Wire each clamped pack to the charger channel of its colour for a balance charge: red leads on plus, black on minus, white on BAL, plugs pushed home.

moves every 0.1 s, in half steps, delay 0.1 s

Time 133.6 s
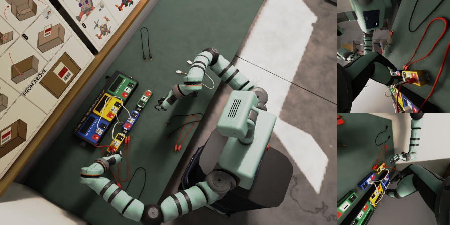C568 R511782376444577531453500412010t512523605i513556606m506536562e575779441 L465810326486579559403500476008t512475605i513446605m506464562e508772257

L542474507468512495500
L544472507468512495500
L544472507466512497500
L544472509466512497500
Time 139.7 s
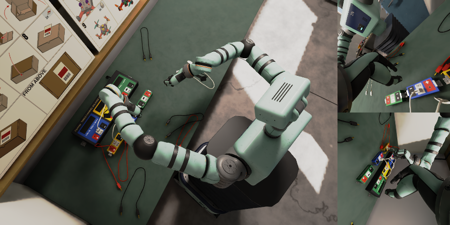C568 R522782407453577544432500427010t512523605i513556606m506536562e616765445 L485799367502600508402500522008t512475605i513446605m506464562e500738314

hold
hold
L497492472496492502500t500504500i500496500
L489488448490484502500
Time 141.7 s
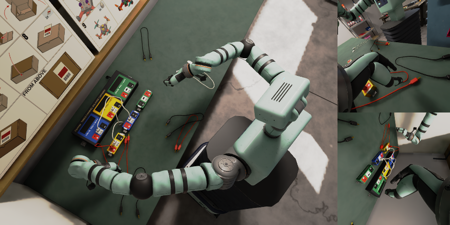C568 R522782407453577544432500427010t512523605i513556606m506536562e616765445 L465816297522593470418500443013t512479605i513442605m506463562e498748281

L502516490
hold
hold
hold
hold
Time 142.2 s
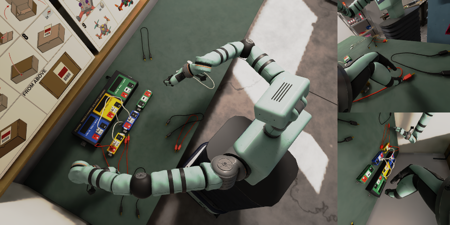C568 R522782407453577544432500427010t512523605i513556606m506536562e616765445 L465820295522593469418500443013t512479605i513442605m506463562e498751281

hold
L504494500
hold
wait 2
L508510494
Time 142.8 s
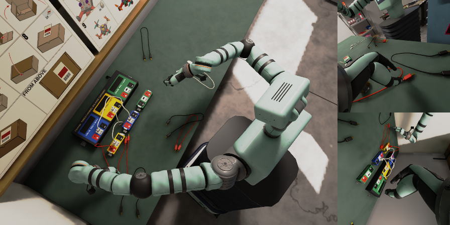C568 R522782407453577544432500427010t512523605i513556606m506536562e616765445 L465820295522593469418500443013t512479605i513442605m506463562e498750281

L514526488
L516532486500502502500
L514532486
L512528490
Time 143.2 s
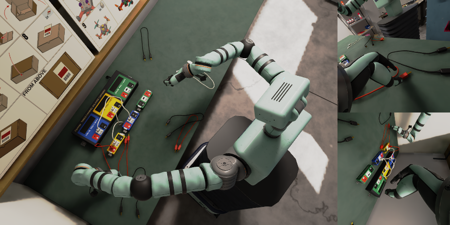C568 R522782407453577544432500427010t512523605i513556606m506536562e616765445 L467827292521593469418499443013t512479605i513442605m506463562e499753279

L510520494502500500500
L506514496
L504510498
L506504500
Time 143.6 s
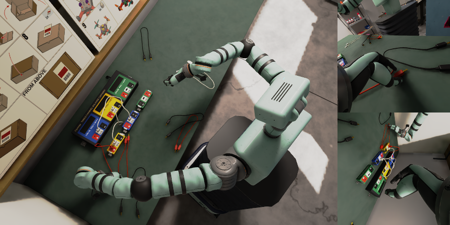C568 R522782407453577544432500427010t512523605i513556606m506536562e616765445 L468831292521593470418500443013t512479605i513442605m506463562e499756279

hold
hold
Lt501496500i500502500
Lt501494500i500505500
Lt500494500
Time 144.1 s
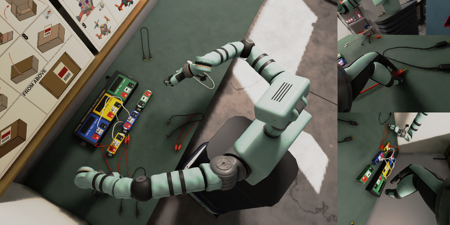C568 R522782407453577544432500427010t512523605i513556606m506536562e616765445 L468832292521593469418500443010t513477605i513444605m506463562e499756279

Lt500495500i500505500
Lt499495500i500505500
Lt499495500i500505500
Lt500495500i501505500
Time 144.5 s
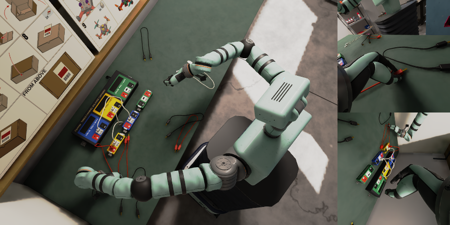C568 R522782407453577544432500427010t512523605i513556606m506536562e616765445 L468832292521593469418500443003t513472605i513449606m506463562e499756279

L504496500t500496498i501504498
Lt501489496i502510496m500500498
Lt501484494i502515494m500500497
Lt501490497i501509497
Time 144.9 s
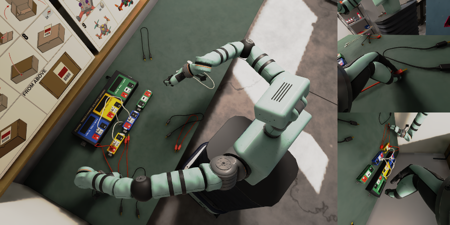C568 R522782407453577544432500427010t512523605i513556606m506536562e616765445 L468832292521593469418500443001t513470604i513451605m506463560e499756279

Lt501493498i501507498m500500497
hold
Lm500500497
hold
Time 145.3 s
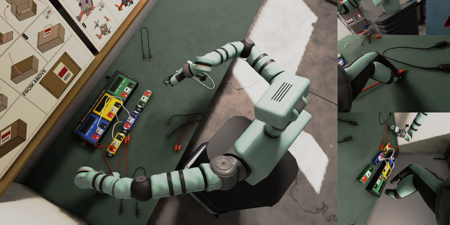C568 R522782407453577544432500427010t512523605i513556606m506536562e616765445 L468832292521593469418500443001t513471605i513450605m506463557e499756279

hold
L504484500500504500500m500500498
L502474500502510500500
L502476500506520500500
L502482502508526500500m500499498
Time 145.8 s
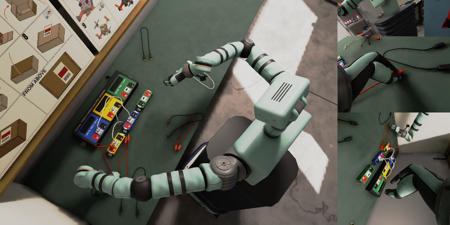C568 R522782407453577544432500427010t512523605i513556606m506536562e616765445 L467829292519593470414501448001t513471605i513450605m506463555e499754279

L500484502508532500500
L498486502508536500500
L498488504508536502500
L498490504506536502500
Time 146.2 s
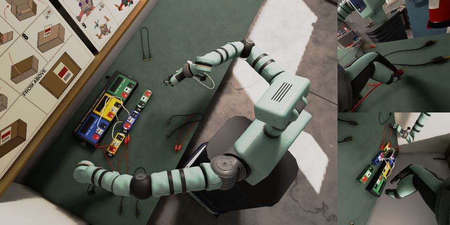C568 R522782407453577544432500427010t512523605i513556606m506536562e616765445 L466827292513595472405503468002t513471605i513450605m506462553e498752281

L498492504506536502500
L496492504506536502500
L496492504504536502500
L496492504504538502500
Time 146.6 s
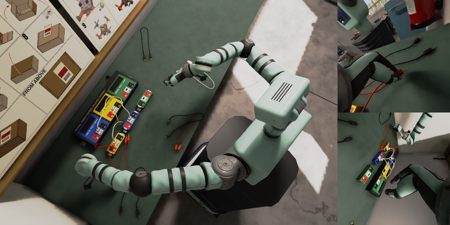C568 R522782407453577544432500427010t512523605i513556606m506536562e616765445 L464825293503597475400502499002t513471605i513450605m506462553e498748283

L496494504504536502500e498488516
L494494506502536504500
L494494506502538504500
L496494504502536504500
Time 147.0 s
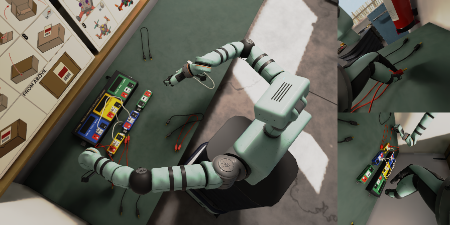C568 R522782407453577544432500427010t512523605i513556606m506536562e616765445 L462825294495597477403501525002t513471605i513450605m506462553e498746285

L496494504500536504500
L494496504498536504500
L494496506498536504500
L496496506498536504500
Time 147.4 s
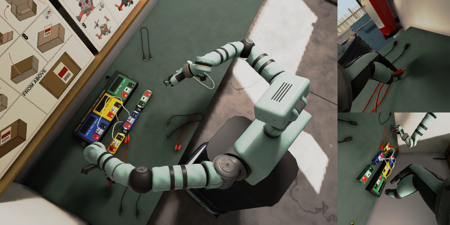C568 R522782407453577544432500427010t512523605i513556606m506536562e616765445 L460825295485597480416498554002t513471605i513450605m506462553e498742285

L496496504498536506500
L496496504498536506500
L494496504496536506500
L494496504494536506500
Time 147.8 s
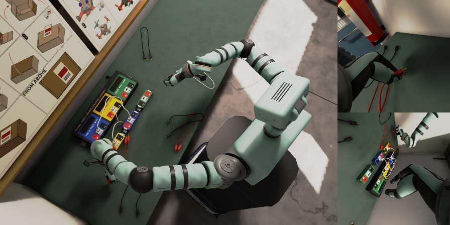C568 R522782407453577544432500427010t512523605i513556606m506536562e616765445 L458825296476596484435496576002t513471605i513450605m506462553e499739285

L496496504494536506500
L498498504494534506500
L500498502494532506500
L500496500496526506500
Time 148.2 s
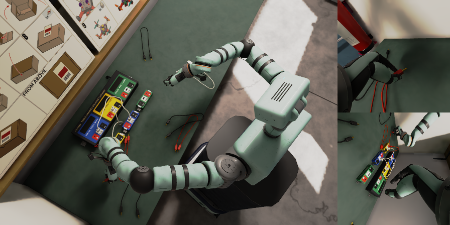C568 R522782407453577544432500427010t512523605i513556606m506536562e616765445 L456825297468594487457498590002t513471605i513450605m506462553e499737284

L500498502496520504500
L500500502496514504500
hold
L502496500500502500500
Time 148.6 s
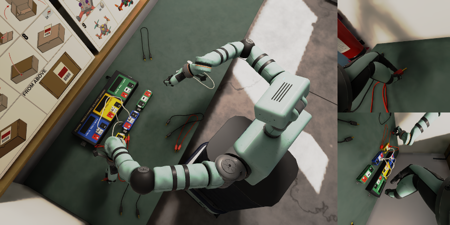C568 R522782407453577544432500427010t512523605i513556606m506536562e616765445 L455825298464593489471500596002t513471605i513450605m506462553e499736284

hold
hold
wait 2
L502496498
hold
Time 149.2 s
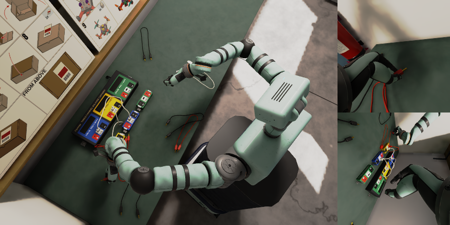C568 R522782407453577544432500427010t512523605i513556606m506536562e616765445 L455825298464593490471500596002t513471605i513450605m506462553e499736284

hold
hold
L504510500t500495498i501506498
L504522500t500496499i501504499m500500501
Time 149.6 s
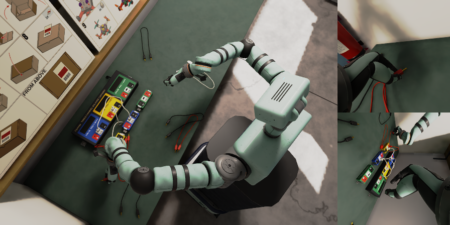C568 R522782407453577544432500427010t512523605i513556606m506536562e616765445 L455827298464593489471500596002t513471605i513451605m506462553e499737284

L502522500t500496499m500501502
L502516500500500504500t500496499m500501503
L506508500496500516500
L508502502491500528500
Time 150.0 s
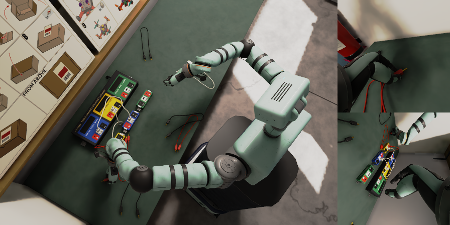C568 R522782407453577544432500427010t512523605i513556606m506536562e616765445 L455831297459591488471500596002t513471605i514450606m506463556e498740286

L508500502491500532500i500503499m500500501
L508500502491500534500t500497499m500500502
L508500500489500534500
L506502500489500534500i500503499
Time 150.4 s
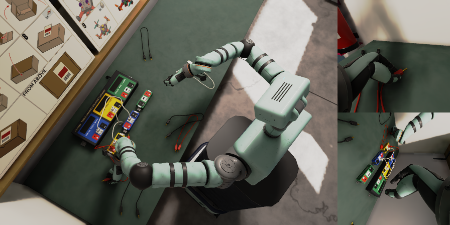C568 R522782407453577544432500427010t512523605i513556606m506536562e616765445 L456831298438576482471499596002t513471605i513450605m506463557e498742290

L506502500489500534500t500498499m499500501
L508502502489500534500i500502499
L506502502489500534500m500500501
L506500500491500532500
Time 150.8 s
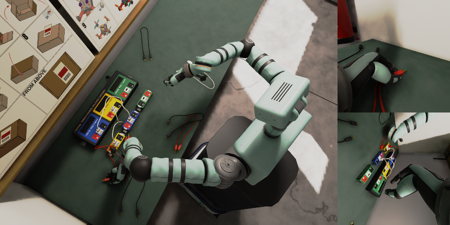C568 R522782407453577544432500427010t512523605i513556606m506536562e616765445 L456832298421556476471500596003t513472604i513450605m505463558e497747298

L504498500496500520500m500500501
hold
hold
hold
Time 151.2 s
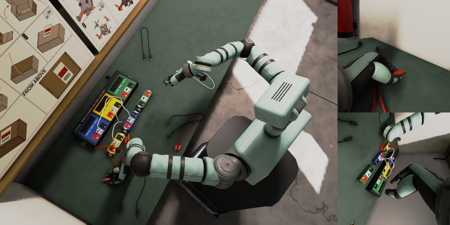C568 R522782407453577544432500427010t512523605i513556606m506536562e616765445 L456832298416548475471499596003t513472604i513450605m505463559e497749300

Lt500494499i501506499
Lt500492498i501508498m500500498
Lm500500497
Lt500492498
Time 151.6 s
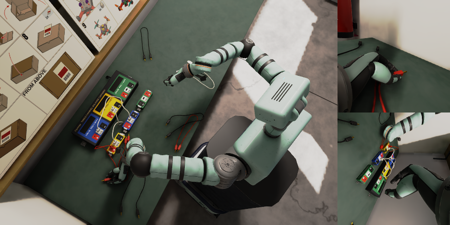C568 R522782407453577544432500427010t512523605i513556606m506536562e616765445 L456832298416548475471499596001t513471604i513451605m505463558e497749300

Lm500500497
hold
L504494500
L504476500m500499498
L502454500
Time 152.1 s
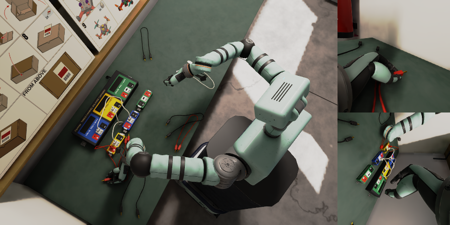C568 R522782407453577544432500427010t512523605i513556606m506536562e616765445 L456831298416548475471499596001t513471605i513451605m505463555e497747299

L502434504506498500500
L502422510516496500500
L502424514524492501500t501491497i501508497m500500499
L502432520532492501500t501489496i502510496
